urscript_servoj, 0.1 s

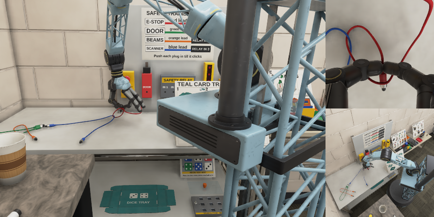R joints -26 51 -26 96 21 40 131, 753 60 87, -2 -12 -99, -75 -66 10, 0, tips 0 -6 157, 30 107 170, 0 14 159, -30 107 170. Torso joints 582. Camera -358 591 474, 77 -56 -30, -58 -81 1
servoj([-0.4556, 0.8845, -0.4570, 1.6785, 0.3614, 0.7060, 2.2794])
rq_move(255)
set_thumb([0.000, -0.006, 0.157])
set_index([0.030, 0.107, 0.170])
set_middle([0.000, 0.014, 0.159])
set_ring([-0.030, 0.107, 0.170])
set_torso([0.582])

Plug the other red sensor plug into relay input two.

servoj([-0.5769, 0.8698, -0.5351, 1.7628, 0.2608, 0.5628, 2.3812])
set_thumb([0.000, 0.003, 0.151])
set_index([0.030, 0.104, 0.171])
set_middle([0.000, -0.002, 0.150])
set_ring([-0.030, 0.105, 0.171])
set_torso([0.583])
